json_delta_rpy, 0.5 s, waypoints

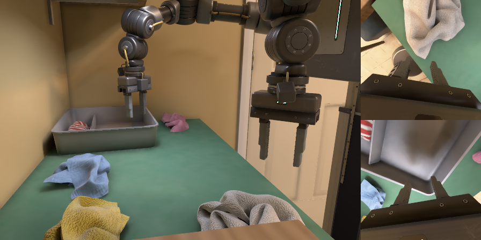R 623 -202 117, -1 0 -100, -70 -71 0, 51. L 353 243 117, -1 0 -100, 71 -70 -1, 51. Base. Camera 617 674 301, -16 -96 -24, -99 16 0

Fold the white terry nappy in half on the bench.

{"right": {"position": {"x": -47.3, "y": -0.5, "z": -1.5}, "rotation": {"roll": 0.0, "pitch": 0.0, "yaw": -6.0}}, "left": {"position": {"x": -0.3, "y": -11.1, "z": -16.7}, "rotation": {"roll": 0.0, "pitch": 0.0, "yaw": 8.8}}}
